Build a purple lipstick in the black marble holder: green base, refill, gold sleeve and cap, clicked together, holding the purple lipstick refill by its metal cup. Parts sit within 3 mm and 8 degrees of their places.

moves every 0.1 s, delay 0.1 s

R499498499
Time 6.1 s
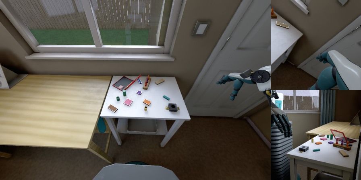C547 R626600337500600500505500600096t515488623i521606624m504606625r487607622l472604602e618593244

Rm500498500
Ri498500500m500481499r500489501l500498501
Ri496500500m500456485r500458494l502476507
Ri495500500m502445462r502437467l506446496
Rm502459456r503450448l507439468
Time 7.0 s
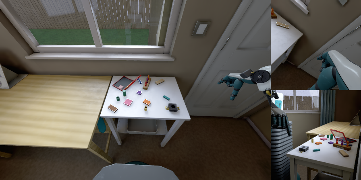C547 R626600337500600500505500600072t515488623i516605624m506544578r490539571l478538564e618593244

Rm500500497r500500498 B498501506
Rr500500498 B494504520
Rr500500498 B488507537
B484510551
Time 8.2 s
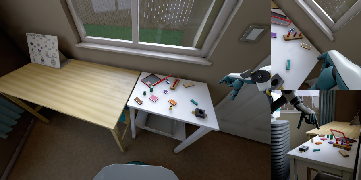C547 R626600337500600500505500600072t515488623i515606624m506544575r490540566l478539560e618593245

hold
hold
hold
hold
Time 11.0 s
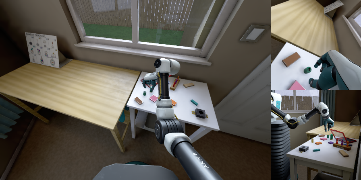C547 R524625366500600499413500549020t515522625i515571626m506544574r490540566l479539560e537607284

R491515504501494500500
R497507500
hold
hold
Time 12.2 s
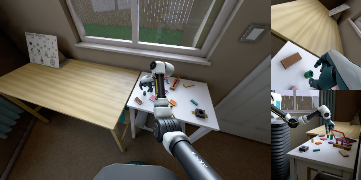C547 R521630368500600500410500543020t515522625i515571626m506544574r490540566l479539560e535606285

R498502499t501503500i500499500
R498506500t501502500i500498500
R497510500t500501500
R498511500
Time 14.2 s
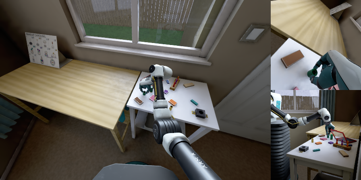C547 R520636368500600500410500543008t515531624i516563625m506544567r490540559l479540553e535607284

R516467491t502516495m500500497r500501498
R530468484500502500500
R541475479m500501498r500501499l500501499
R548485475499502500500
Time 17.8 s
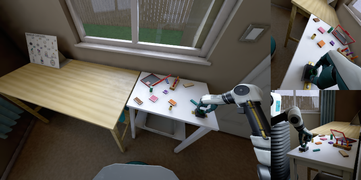C547 R606635325501600493416505554008t515532624i515563625m506545563r490542556l478542551e612604242

hold
R499499499t501514496i502486495r500501500
Rt501506499i501494499
Rt500499500i500501500r500499500
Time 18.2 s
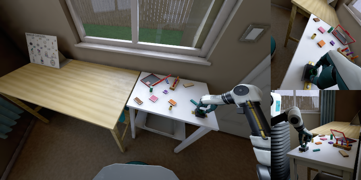C547 R606635325501600494416505554008t515531624i515563625m506545563r490543556l478542551e612604242

Rt500498500i500503500r500499500
Rt500496500i500505500
Rt500491500i500510500m500499504r500500503l500499503
Ri500511500m500499506r500499504
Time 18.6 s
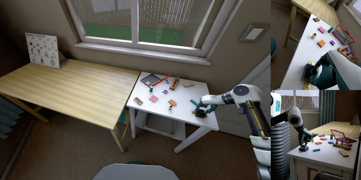C547 R606635325501600493416505554013t515527625i516566625m506545563r490542556l478542551e612604242

Rt500495500i499511501m500500506r500499507l501498506
Ri499508501m500500506
Ri499503500m500500505r500499504l500500503
Ri500497500m500499504r500500502l500500502
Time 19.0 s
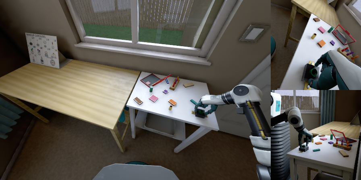C547 R606636325501600493416505554025t515521625i515578626m506544571r490541563l479539557e612604242

Ri500495500r500500502
hold
Rm500500501l501500501
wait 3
R500497499i500498499
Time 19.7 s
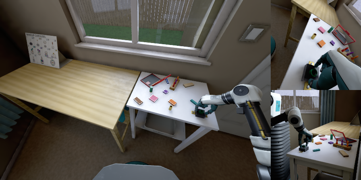C547 R606635325501600493416505554023t515521625i515574626m506543574r490541566l479539559e612604242

hold
Ri501497499
Ri500499500
Ri500501501
hold
R498494499500502500500t500505500i500496500
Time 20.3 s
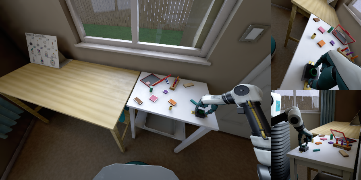C547 R606635325501600493416505554023t515521625i515573626m506543574r490541566l479539559e612604242

R498487499500504500500i500494500
R498477503500508500500t500503499i500497499
R497469508501512500500t501508498i501492498m500500498r500500499l500500499
R494466519501515500500t500503499i500496499m500501500r500499500l500499500
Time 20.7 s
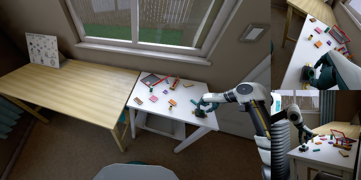C547 R606629326501600493420505560016t515525624i515568625m506543574r490541566l479539559e613602242

R489470530501517500500t501509498i501491498m500500498r500500498l500500499
R485478541501518500500t501512497i502488497m500500497r500500497l500500497
R484486546502518500500t501513497i502488497l501500497
R484492547502518499500t499492502i498508502m500500502r500500502l500500502
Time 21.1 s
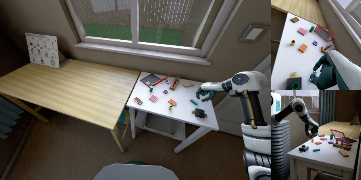C547 R602619340499600495437503577000t516537621i517556622m507543571r490540563l479539557e607604253

R484496546501518499500m500500502r500500502l500500502
R484498546501518499500m500500502r500500502l500500502
R484499547501518498500m500500501r500500501l500500501
R484499547502518498500
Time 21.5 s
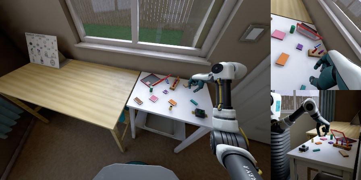C547 R596618359498600496458502591012t515527624i515566625m507543573r490540565l479539559e589607271

R484499547502518498500r500500501
R484500547502519498500
R484501547501519498500
R485504543501517498500
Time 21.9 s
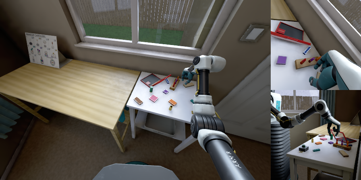C547 R590618378498600498483501599014t515526624i515566625m507543574r490540566l478539559e573601285

R487505537502515498500
R491508527502512498500
R494509516501508499500
R497507507501505499500
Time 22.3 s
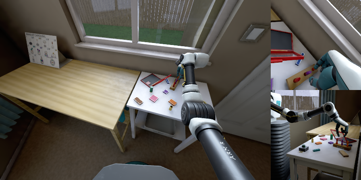C547 R586621392499600500502500600014t515526624i515566625m507543574r490540566l478539559e563591294

R499503502
hold
hold
R499498498
hold
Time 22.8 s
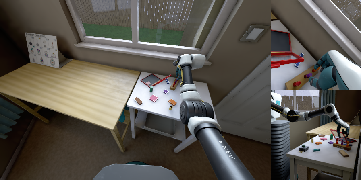C547 R585623394500600500505500600014t515526624i515566625m507543574r490540566l478539559e561589295

hold
R500502499t500503500i500498500
R500507499t500504500i501497500r500500499
R500513499t500503500i500498500r499500500
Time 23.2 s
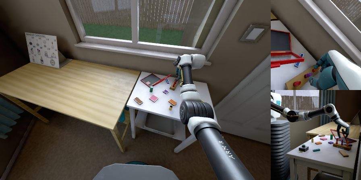C547 R585623394500600500505500600013t515527624i515566625m507543574r490540566l478539559e561589295

R499516499t500503499i500497499r500500499
R499517498t500499500i500501500r500500501
R499515498500500500500t500504499i500496499r500500499l501500499
R499512498t500509498i501492498m500500497r500500497l501500497
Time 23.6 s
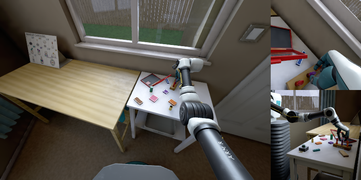C547 R586630394500600500505500600008t515530624i515563624m507543574r490540566l478539559e561591294

R499507499t500502501i500499501m500500501r500500501l501500500
R499503499t500500502i500501502r500500501l500500501
R498502499t500499500i500501500m499500501
Rt501509497i501491497m500500497r500501498l500501498
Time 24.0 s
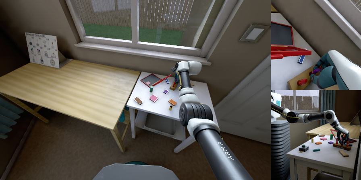C547 R586634394500600500505500600004t515533624i516562625m507543574r490540566l479539559e561592294

Rt501515495i502485495r500500497l501500497
R499498498i502487496m500500497r500500497l501500497
Rm500500497r500500497l501500498
Rm500500497r500500497l500500498
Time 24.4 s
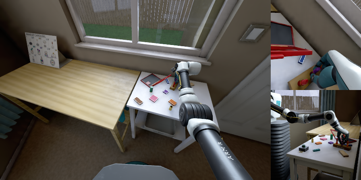C547 R586634394500600500505500600000t515536623i516558624m507543571r490540563l479539557e561592294

Rm500500497l500500498
Rm500500497r500500497l500500498
hold
Rm500500497r500501497l500501498
hold
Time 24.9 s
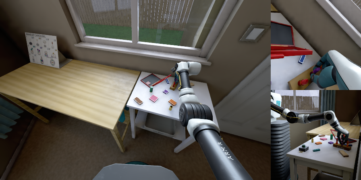C547 R586634394500600500505500600000t515536624i516558624m507544566r490540559l479540553e561592294

hold
R499497498m500501498r500501499l500501499
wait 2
Rr499501499l500501499
hold
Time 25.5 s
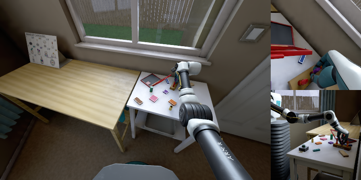C547 R586634393500600500505500600001t515536624i516558624m507545563r490542556l478542551e561592293

hold
R499490498500501500500t503522492i504480492m500500501r500501501l501499501
R500481496500502500500t505533484i506469484
R503473487500503500500t505534482i504467481r500501500
R507472474500504500500t509534482i502467480m500500499
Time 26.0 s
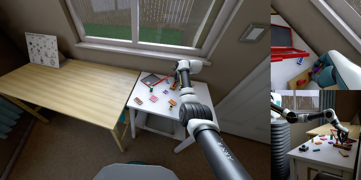C547 R586630393500600500507500600000t511538623i520557625m507545564r490543557l478541552e561592293

R511478460500504500500i505467481l500501499
R513486453500504500500t514534482
R515493448499505500500
R515495447499505500500
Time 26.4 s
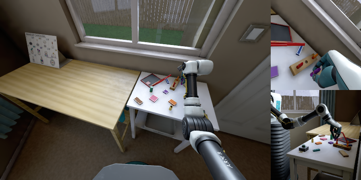C547 R590623377500600501513499599000t509537623i517557624m507545563r490543556l478542551e565605285

R516497445499505500500
R515498445499505500500t514535481i507468482
R516499446499505501500
R516499446499505501500
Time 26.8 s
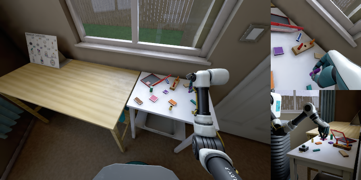C547 R597622356500600501520499598000t514537624i516557624m507545563r490543556l478542551e575617270

R517500446500505500500
R516501446500505500500t501534482
R514504452499505500500
R511506460499504501500t491529485i507467481
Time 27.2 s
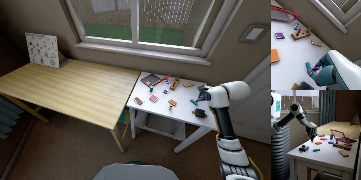C547 R603623335501600501527499596000t529542622i516557625m507545563r490543556l478542551e594620247

R506508473499503501500t488524488i507468482r500500499
R503508484t485520490i506470484
R500505493500501500500t490522489i506472485
Rt488516493i504478490m500501499
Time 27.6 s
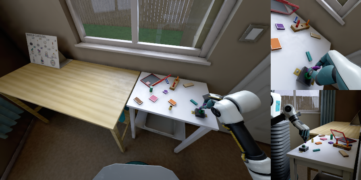C547 R606627326500600500530500595000t531544621i516557624m507545563r490543556l478542551e609611230

R499498499500500500500t487508497i503485494r500501499
Ri502486494
hold
R499499499500500498500
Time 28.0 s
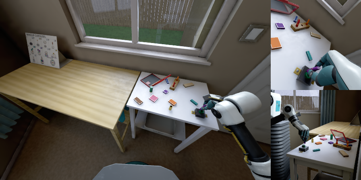C547 R606627325500600500531500595000t526540623i516558625m507546562r490544555l478542550e610610228

R500499498500500494500
R500499496500500491500t498515494i503484494m500499501r500499500
R501500494501500489500
R501501494500500489500
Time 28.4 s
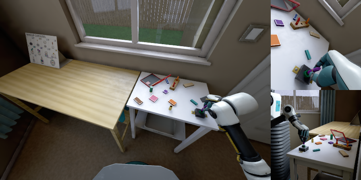C547 R607627324508600500530497595000t522538623i516559625m507545562r490543555l478542550e607614229

R500501495500500491500t500515494i503485494
R499500497500500494500
hold
Rt500515494
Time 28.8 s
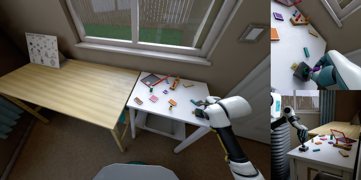C547 R608628323519598500530494595000t523538623i516559625m507545563r490543555l478542550e600620229

hold
hold
Rt501516494i502486495
hold
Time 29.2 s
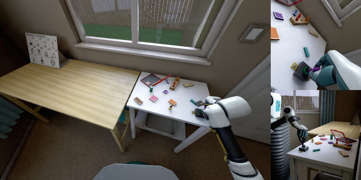C547 R608628323519598500530494595000t524538623i516559625m507545563r490543555l478542550e600621229

R499499501
hold
Rt498513495i502485495
hold
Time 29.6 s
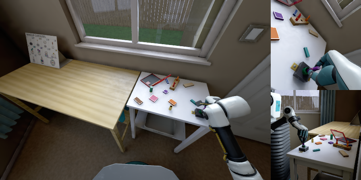C547 R608628323519598500530494595000t527541622i516559625m507545563r490543555l478542550e599621230

hold
hold
hold
R498499500501500501500
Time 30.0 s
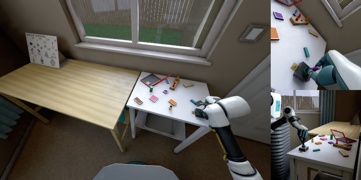C547 R608628323519598500530494595000t528541622i516559625m507545563r490543555l478542550e599621230

R498500500
R498502500
R498504500
R498505500
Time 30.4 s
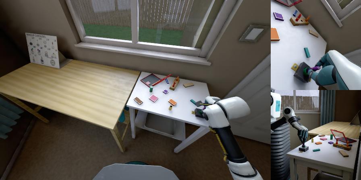C547 R608629323518598501530493595000t528541622i516559625m507545563r490543555l478542550e599621229

R499505499
R499504499
hold
Rt497513495i503484494
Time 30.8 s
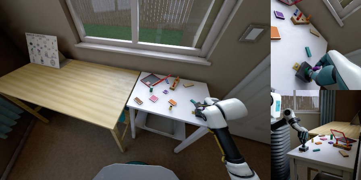C547 R607631323518598501530493595000t528542622i516559625m507545563r490543555l478542550e598622229

Rt497517493i504480492
R499500500t497520490i505477489
R499498500t497524488i505472486
Rt496526486i506471484
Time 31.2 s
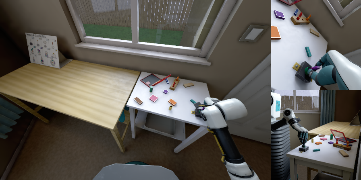C547 R608631323518598501530493595000t530543621i516557624m507545563r490543555l478542550e598622229

Rt490524487i506471484
Rt487521489
Rt484519491i504480489
hold
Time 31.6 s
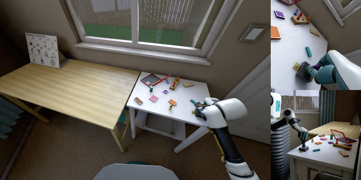C547 R607631323518598501530494595000t537548618i518547620m507545563r490543555l478542550e598622229

Rt487519491
Rt484514494i503486492m500500501r500500501l500499501
Rt485499501i500502500m500498504r500497503l501498503
Rt479481506i498517504m500499506r500498506l501498507
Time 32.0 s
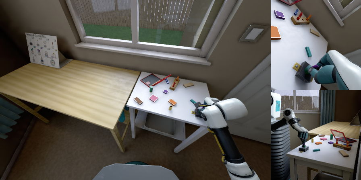C547 R607631323518598501530494595000t538548618i518547621m507545563r490543556l478541551e598622229

Rt478477506i498521504m499499509r500498509l500499505
Rt483478503i498517502l500499503
Rt494490501i499509501m500500505l500500502
Rt498498500i499501500
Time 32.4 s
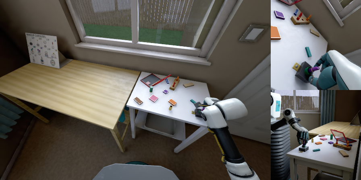C547 R607631323518598501530493595017t516524624i515570625m506543573r490540565l478539557e598622229

Ri500498500l500500502
hold
R497498501
R496498502l501500501
R496498503
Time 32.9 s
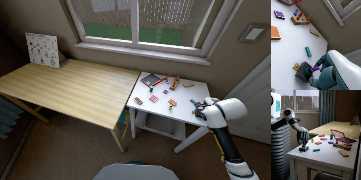C547 R607631324518598501530493595016t515525624i515569625m507543574r490540566l478539559e597623229

R496498503
R497497502
R498498501
hold
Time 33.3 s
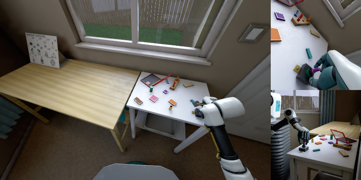C547 R606631325518598501530493595016t515525624i515569625m507543574r490540566l479539560e594624232

hold
hold
R499498500500499503500t500501500i500499500
R499498501500498507500t501505499i501495499m500500499r500500499l500500499
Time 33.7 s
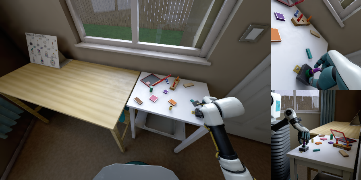C547 R606631325518598501530494595016t515525624i515569625m507543574r490540566l479539560e594625232

R500498501499498509500t501510498i501491498m500500497r500500497l500500497
R500498501499497510500t501511497i501489497
R499498501499497509500t500502501i499499501m499500501r500500501l500500501
R499497501500498508500i499502502r500500503
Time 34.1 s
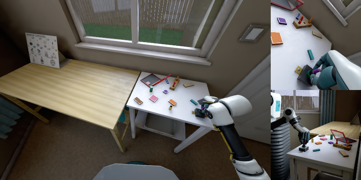C547 R606631326506600500527498596003t516534622i516560623m507543571r490540563l479539557e603618229

Rt500496501i500503501
R499498500t500506498i501493498m500501499r500501499l500500499
Rt500505500i500496500m500501501r500501500l500500501
Rt500503501i500498501l500500501
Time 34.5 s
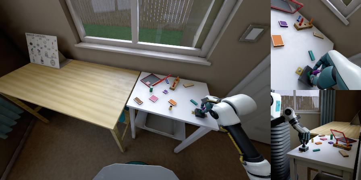C547 R606631326500600500526500597003t515533623i516560624m506543573r490540565l479539559e608613228

Rt500498500i500502500r500500501
Rt500502498i500497498m500500499r500500499l500500499
Rt501507497i501494497m500500497r500500497l501500497
Rt500506499i500496499
